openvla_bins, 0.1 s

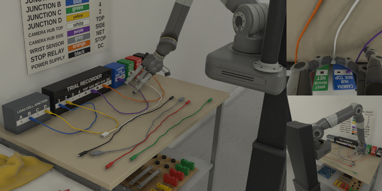R -9 -71 1989, -47 70 54, -53 27 -80, 9, tips 0 -20 158, 30 97 175, 0 13 160, -30 107 171. Base. Camera 761, 3 -92 -40

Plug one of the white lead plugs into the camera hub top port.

128 126 127 128 128 128 0 128 128 128 128 128 128 128 128 128 128 128 128 128 128 128
